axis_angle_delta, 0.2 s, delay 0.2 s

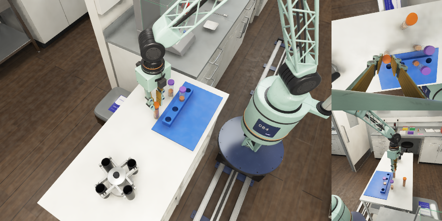R 482 -525 123, 0 0 -100, -96 30 0, 33. Base. Camera 992 -169 982, -48 -28 -83, -51 86 0

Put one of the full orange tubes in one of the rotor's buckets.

position: 0.0 0.0 0.8; rotation: -0.98 -0.20 0.00 0.1; gripper: 2.4
base: 0.0 0.0 0.0
